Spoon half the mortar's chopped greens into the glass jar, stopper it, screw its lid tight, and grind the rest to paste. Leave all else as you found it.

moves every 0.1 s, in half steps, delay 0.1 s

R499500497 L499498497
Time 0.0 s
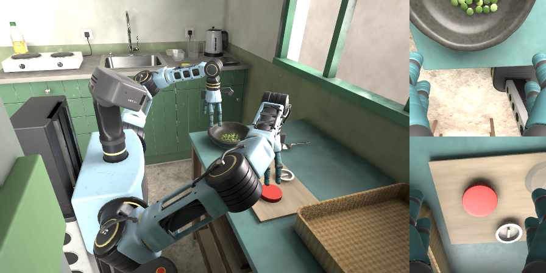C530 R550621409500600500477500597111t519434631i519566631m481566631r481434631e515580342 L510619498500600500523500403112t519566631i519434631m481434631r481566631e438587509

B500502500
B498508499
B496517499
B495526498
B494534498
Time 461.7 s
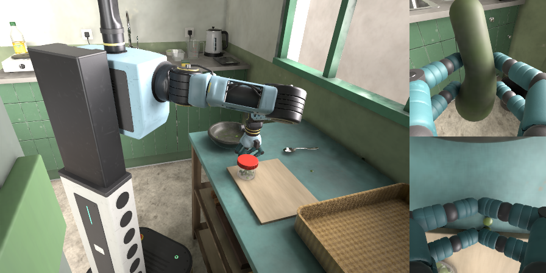C530 R550654468498600505593500538000t519494609i519506610m481506609r481494610e554562398 L433609567532519593595499468024t519520630i519480630m481473630r481526630e344574524

R505502503503504502500t500494500i500506499m500506500r500494499
R507502504502506504500t500489500i500511500m500510500r500489500
R507504504504506505500t500490500i500510500m500510500r500490500
R507504504504506505500
R509504505504506505500t500499500m500503500
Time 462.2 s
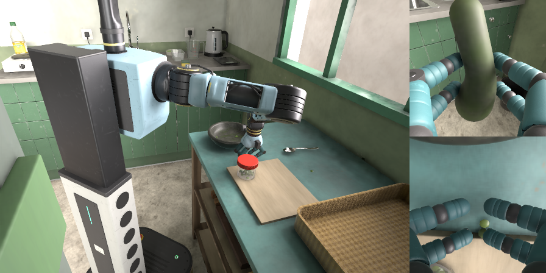C530 R551655469496600507594502535016t519483609i519516609m481516609r481484609e554562398 L433609568532519593595499468024t519520630i519480630m481473630r481526630e344574524

R506504501504504505500i500501500
R504506500r500501500
R501510498i500499500m500499500r500501500
R498512499
R498512499t500501500r500501500
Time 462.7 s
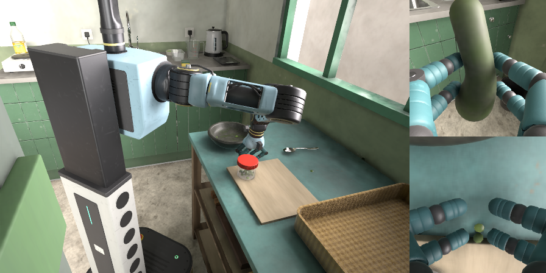C530 R552656469493599509594504533018t519483609i519517609m481517609r481483609e554563399 L433609567532519593595499468024t519520630i519480630m481473630r481526630e344574524

R498512499i500499500
R498510499500500500500
R498498499
hold
hold
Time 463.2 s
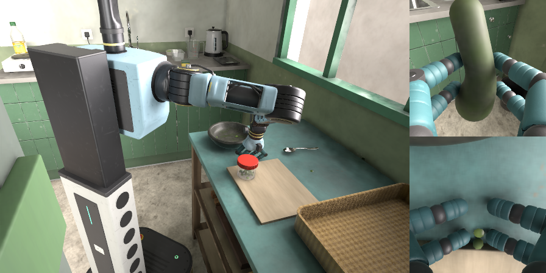C530 R552658469493599508594504533016t519484609i519516609m481516608r481484609e554563399 L433609567532519593595499468024t519520630i519480630m481473630r481526630e344574524

Rm500500501
hold
Rm500500501
R499500497
Rm500500501
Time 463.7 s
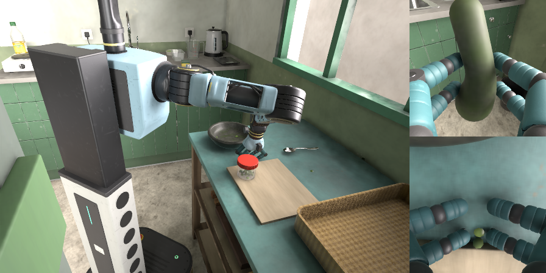C530 R552658470493599509594504533016t519484609i519516609m481516609r481484609e554563399 L433609567532519593595499468024t519520630i519480630m481473630r481526630e344574524

R499502497
R499504497
hold
hold
Rt500501500i500499500m500500501r500501500
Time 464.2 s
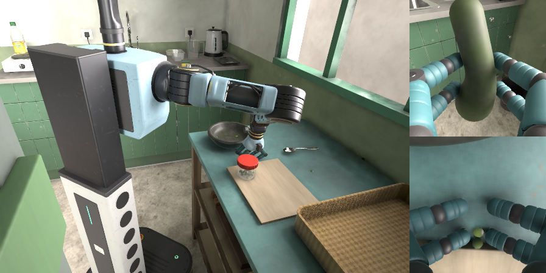C530 R552658470493599509594504533016t519484609i519516609m481515609r481484609e554563399 L433609568532519593595499468024t519520630i519480630m481473630r481526630e344574524

R498504496t500505500i500495500m500496501r500505500
hold
Rt500505500i500495500m500496501r500505500
Rt500505500i500495500m500496501r500505500
Rt500505500i500495500m500496501r500504500
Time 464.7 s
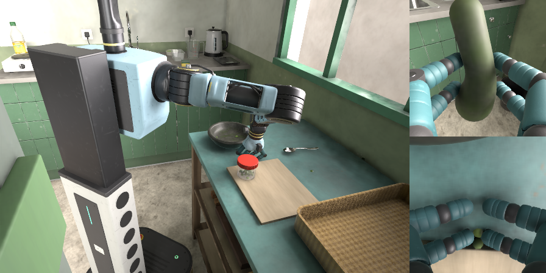C530 R552658469493599508594504533005t519490609i519511609m481511608r481489608e554563399 L433609567532519593595499468024t519520630i519480630m481473630r481526630e344574524

Rt500505500i500495500m500496501r500504501
Rt500505500i500495500m500496501r500504501
Rt500505500i500495500m500496501r500504501
R498504499t500506499i500494499m500496501r500505500
Ri500493498m500496501r500505500
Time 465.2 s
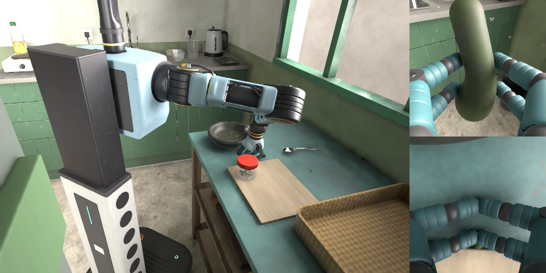C530 R552658469493599508594504533000t519495611i519507611m481505608r481494609e554563399 L433609567532519593595499468024t519520630i519480630m481473630r481526630e344574524

Rm500496501r500505500
Rt500503497i500496496m500499499r500501500
Rt500505496i500493494m500496497r500503497
Rt500506495i500491493m500494496r500505496
R500504496
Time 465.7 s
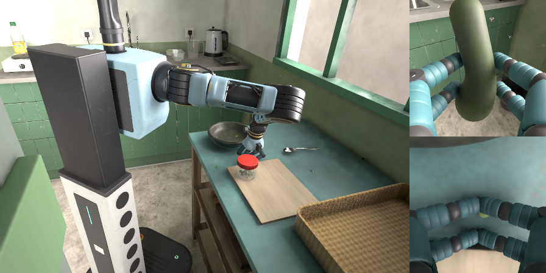C530 R552658470493599508594504533000t519496611i519507611m481505609r481494609e554563400 L433609568532519593595499468024t519520630i519480630m481473630r481526630e344574524

Rr500506497
hold
hold
hold
hold
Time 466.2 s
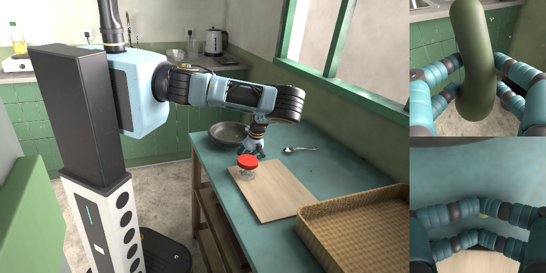C530 R552658470493599508594504533000t519496611i519507611m481505609r481494609e554563400 L433609568532519593595499468024t519520630i519480630m481473630r481526630e344574524

R499502497
hold
R499496497t500501497i500495496m500497499r500502499
R499488497t500500498i500497497m500499500r500501500
R499480497t500500498m500499499r500501499
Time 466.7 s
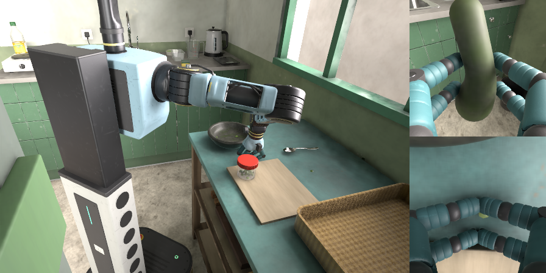C530 R552658469493599508594504533000t519495610i519507611m481506610r481494610e554563399 L433609568532519593595499468024t519520630i519480630m481473630r481526630e344574524

R498476499t500501498i500497497m500498498r500502498
R497480501
Ri500497497
hold
hold
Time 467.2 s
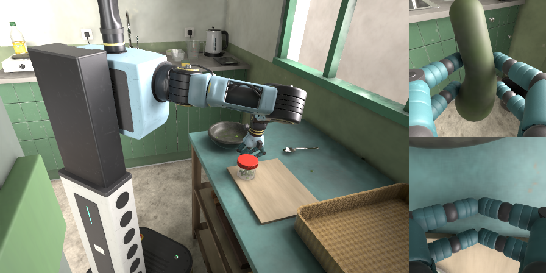C530 R552654470493599509594504533000t519494609i519506610m481506610r481494609e554562398 L433609567532519593595499468024t519520630i519480630m481473630r481526630e344574524

R498490499m500498498
R498482499t500498499i500501498m500501498r500499499
R499476502t500492500i500508500m500507500r500493500
R498474503t500488500i500512500m500511500r500489500
R498474503t500490500m500510500r500490500
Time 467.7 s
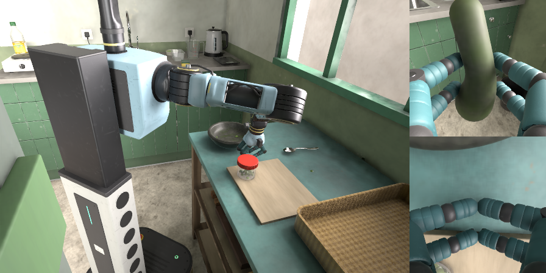C530 R552651470493599509594504533005t519489609i519510609m481510609r481490609e554561397 L433609567532519593595499468024t519520630i519480630m481473630r481526630e344574524

R497476501
R497482501
R498490499m500501500r500499500
Rt500501500i500499500
hold
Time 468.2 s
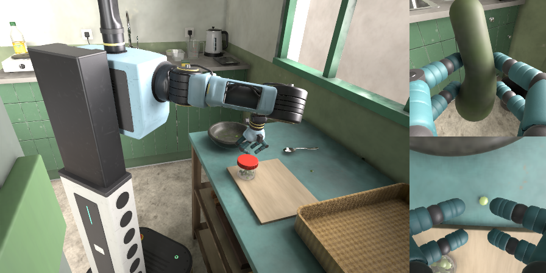C530 R552648470493599509594504533021t519481609i519519609m481518609r481482609e554561396 L433609567532519593595499468024t519520630i519480630m481473630r481526630e344574524

Rr500501500
Rt500501500m500499500
R498506503i500498498m500498499r500502499
R498520515498500499500t500503499i500495498m500495498r500504498
R497532524t500501500i500498500m500499500r500501500
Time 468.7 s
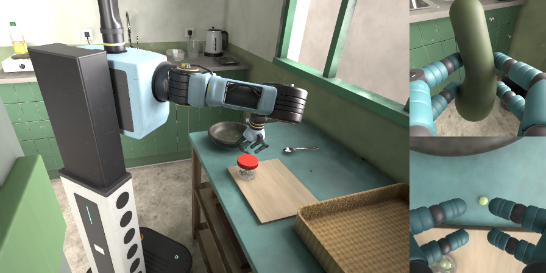C530 R551648471493599509594504533017t519483609i519517609m481517609r481483608e554561397 L433609567532519593595499468024t519520630i519480630m481473630r481526630e344574524

R496538530497500498500t500502499i500497499m500497499r500503499
R496532526t500500501i500502501m500501501r500499501
hold
Ri500502501
hold
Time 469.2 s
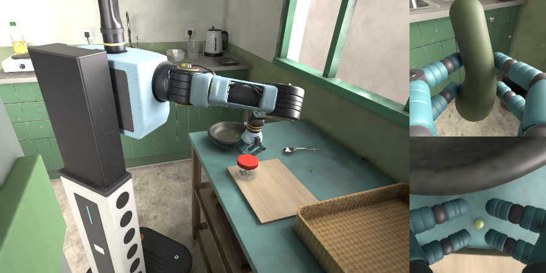C530 R551655476494600506594504533015t519484609i519516609m481515609r481484608e555564405 L433609568532519593595499468024t519520630i519480630m481473630r481526630e344574524

hold
hold
hold
R498504499
R499506497
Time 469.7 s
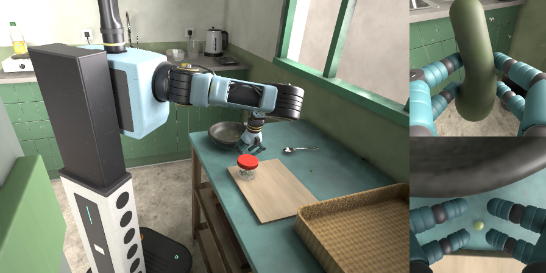C530 R551655476494600507594504533015t519484609i519516609m481516609r481484609e555564405 L433609568532519593595499468024t519520630i519480630m481473630r481526630e344574524

R499510497
R501510498
R498510499
R498510499
R498510499
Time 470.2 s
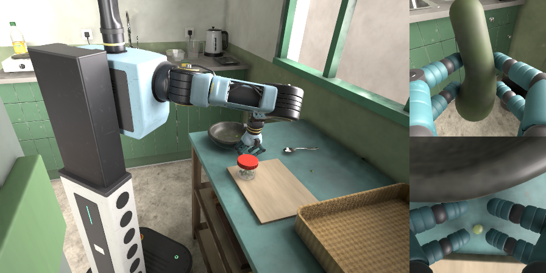C530 R551657476494600507594504533015t519484609i519516609m481516609r481484609e555564406 L433609568532519593595499468024t519520630i519480630m481473630r481526630e344574524

R499510497
hold
R499498497m500501501
Rm500501502r500500501
hold
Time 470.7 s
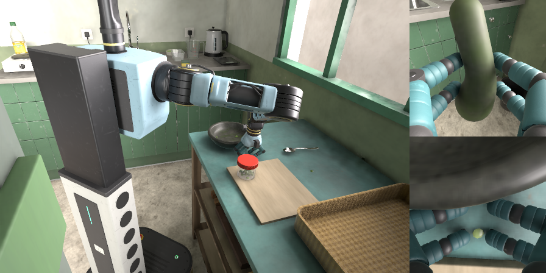C530 R551658476494600507594504533015t519484609i519516609m481515608r481484609e555565406 L433609568532519593595499468024t519520630i519480630m481473630r481526630e344574524

Rm500501502
hold
hold
hold
hold
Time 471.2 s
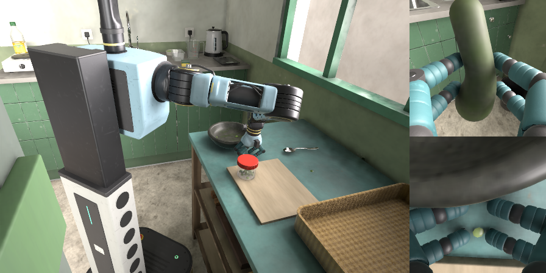C530 R551658476494600507594504533015t519484609i519516609m481515609r481484609e555565406 L433609568532519593595499468024t519520630i519480630m481473630r481526630e344574524

Rt500505500i500495500m500496501r500505500
Rm500495500 Lt499472486i500544469m500547474
Rt500505500i500495500m500495500r500505500
Rt500505500i500495500m500495500r500505500
Rt500505500i500495500m500495500r500505500
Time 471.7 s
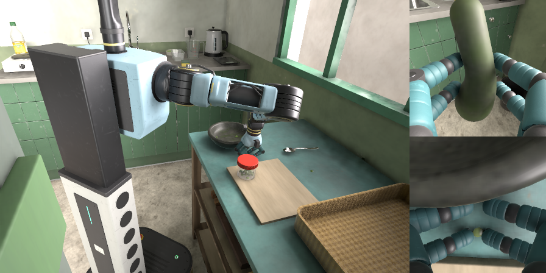C530 R551658476494600507594504533005t519490609i519511609m481510609r481489609e555565406 L433609568532519593595499468025t518520630i519480630m481473630r481525630e344574524

Rt500505500i500495500m500495500r500505500
R498500499t500505500i500495500m500495500r500505500
Rt500506500i500495500m500502502r500506500
Ri500494499r500506499
Rt500505498r500506499
